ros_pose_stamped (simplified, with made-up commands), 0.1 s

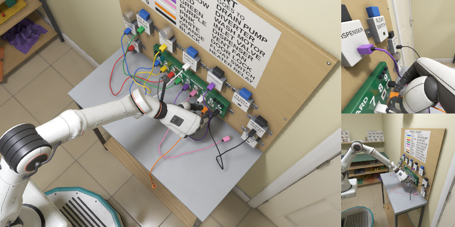R 816 -173 121, 70 -1 -71, -3 -100 -2, 2, tips 20 51 177, 22 85 179, 9 64 89, -15 61 79, -31 60 72. Base. Camera 362 -459 1368, 27 27 -92, 69 -72 -1
pose: {position: {x: 0.8165, y: -0.1726, z: 0.1213}, orientation: {x: -0.925, y: 0.016, z: -0.379, w: 0.003}}
gripper: {position: 0.0024}
thumb: {thumb_x: 0.0205, thumb_y: 0.0506, thumb_z: 0.1771}
index: {index_x: 0.0225, index_y: 0.0845, index_z: 0.1790}
middle: {middle_x: 0.0095, middle_y: 0.0640, middle_z: 0.0885}
ring: {ring_x: -0.0147, ring_y: 0.0611, ring_z: 0.0794}
little: {little_x: -0.0312, little_y: 0.0596, little_z: 0.0720}
base: {forward: 0.0000, left: 0.0000, turn_left: 0.000}

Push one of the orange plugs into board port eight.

pose: {position: {x: 0.8166, y: -0.1726, z: 0.1213}, orientation: {x: -0.925, y: 0.016, z: -0.379, w: 0.003}}
gripper: {position: 0.0000}
thumb: {thumb_x: 0.0222, thumb_y: 0.0625, thumb_z: 0.1738}
index: {index_x: 0.0241, index_y: 0.0726, index_z: 0.1756}
middle: {middle_x: 0.0094, middle_y: 0.0640, middle_z: 0.0884}
ring: {ring_x: -0.0151, ring_y: 0.0615, ring_z: 0.0790}
little: {little_x: -0.0303, little_y: 0.0592, little_z: 0.0723}
base: {forward: 0.0001, left: 0.0001, turn_left: 0.000}
